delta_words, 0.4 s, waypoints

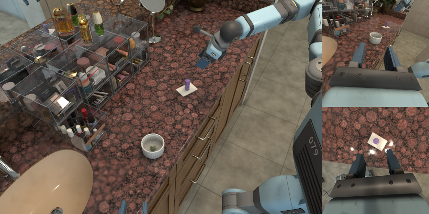R 159 656 845, -49 86 15, 30 0 96, 52. L -86 703 259, 7 0 100, 100 0 -7, 48. Camera 842, -1 74 67, 100 2 0

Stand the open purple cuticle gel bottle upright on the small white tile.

done
